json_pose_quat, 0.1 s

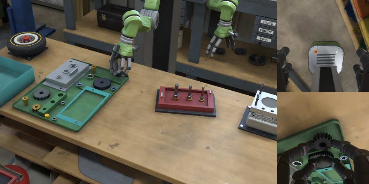R 303 -540 47, 6 -37 -93, 99 15 0, 29, tips 18 -23 146, 18 23 146, -18 7 146, -18 -4 147. L 386 46 31, 0 0 -100, 0 -100 0, 126, tips 18 74 147, 18 -74 147, -18 -74 147, -18 74 147. Base. Camera 1540 -1240 984, -67 45 -60, 54 84 2
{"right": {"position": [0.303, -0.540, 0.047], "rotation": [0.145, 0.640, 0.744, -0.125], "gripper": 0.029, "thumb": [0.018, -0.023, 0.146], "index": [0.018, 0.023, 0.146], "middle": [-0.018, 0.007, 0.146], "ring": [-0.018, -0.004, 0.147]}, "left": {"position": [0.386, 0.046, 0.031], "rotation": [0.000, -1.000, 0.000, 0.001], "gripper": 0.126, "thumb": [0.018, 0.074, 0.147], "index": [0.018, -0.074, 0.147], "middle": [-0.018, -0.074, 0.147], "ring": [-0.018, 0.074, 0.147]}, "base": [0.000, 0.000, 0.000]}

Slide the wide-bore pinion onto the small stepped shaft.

{"right": {"position": [0.305, -0.539, 0.066], "rotation": [0.144, 0.640, 0.744, -0.125], "gripper": 0.014, "thumb": [0.018, -0.009, 0.142], "index": [0.018, 0.004, 0.140], "middle": [-0.018, -0.011, 0.137], "ring": [-0.018, 0.016, 0.137]}}
